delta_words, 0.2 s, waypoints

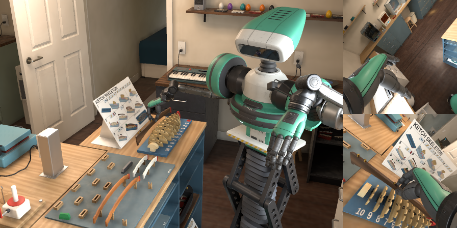R -98 913 1926, -1 100 0, -94 -1 33, 4, tips 15 40 124, 21 60 126, 3 57 125, -10 40 64, -21 39 58. L 310 588 994, 1 100 0, 65 -1 76, 96, tips 15 12 123, 21 -106 124, 4 -106 125, -12 -107 122, -28 -104 102. Base. Camera 1074, 0 42 91, 100 1 0

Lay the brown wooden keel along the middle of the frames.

R right 28 up 1 away 48 tipaway 0 close 4t500508498i500497499m501496498r500500500l500500500 L right 0
